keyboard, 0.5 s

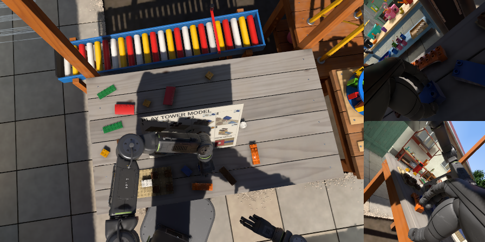R 294 1082 -251, -44 87 22, -78 -49 38, 42, tips 13 12 104, 20 67 105, 5 67 105, -9 34 55, -18 33 50. L 111 1137 -20, 0 100 1, -25 -1 97, 27, tips 13 -19 104, 20 -59 105, 6 -58 105, -8 -34 53, -17 -33 48. Base. Camera 1933, 1 98 17, 100 -1 0

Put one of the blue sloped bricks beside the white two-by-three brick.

L> r17 w3 q20 x15 ring 0 0 -3 little 0 0 -4
